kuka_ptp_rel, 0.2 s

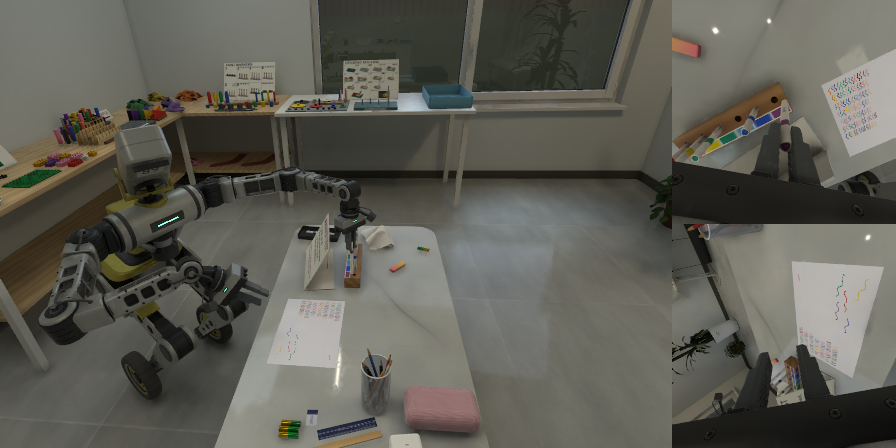R joints 82 38 -77 106 69 -50 119, 524 -7 226, 49 61 -63, -50 -40 -77, 29. L joints 94 52 -88 61 92 -93 -1, 543 410 180, 4 -5 -100, -17 -99 4, 10. Torso joints 39. Base. Camera 1213 -546 919, -53 69 -49, 80 59 -4

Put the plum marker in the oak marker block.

R: PTP_REL {A1 -0.12, A2 0.01, A3 -0.04, A4 0.04, A5 -0.15, A6 0.08, A7 0.04}
L: PTP_REL {A1 0.50, A2 -1.13, A3 -1.27, A4 -2.92, A5 -0.56, A6 -0.92, A7 -1.29}
L: GRIP(0.4)
SET_torso({t1 1.1})
